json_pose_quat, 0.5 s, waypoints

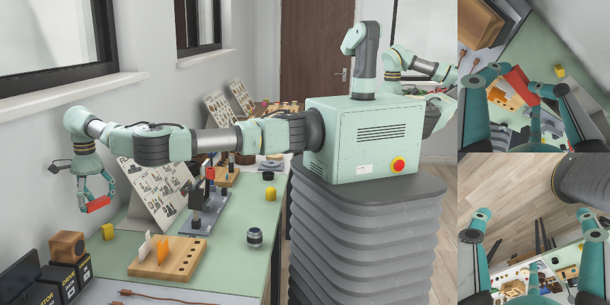R 366 -368 318, 0 0 -100, 0 100 0, 142, tips 0 -82 147, 71 41 147, -71 41 147. L 241 755 193, 0 0 -100, 74 68 0, 55, tips 0 -3 141, 47 -21 146, -47 -21 146. Base. Camera -908 668 670, 91 -27 -30, -29 -96 -2
{"right": {"position": [0.366, -0.368, 0.318], "rotation": [0.002, 0.000, 1.000, 0.001], "gripper": 0.142, "thumb": [0.000, -0.082, 0.147], "index": [0.071, 0.041, 0.147], "middle": [-0.071, 0.041, 0.147]}, "left": {"position": [0.241, 0.755, 0.193], "rotation": [0.002, -0.403, -0.915, 0.000], "gripper": 0.055, "thumb": [0.000, -0.003, 0.141], "index": [0.047, -0.021, 0.146], "middle": [-0.047, -0.021, 0.146]}, "base": [0.000, 0.000, 0.000]}

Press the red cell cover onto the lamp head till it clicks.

{"right": {"position": [0.367, -0.368, 0.318]}, "left": {"position": [0.241, 0.755, 0.194], "gripper": 0.040, "thumb": [0.000, -0.006, 0.138], "index": [0.025, -0.014, 0.144], "middle": [-0.024, -0.015, 0.143]}, "base": [0.014, -0.021, 0.143]}
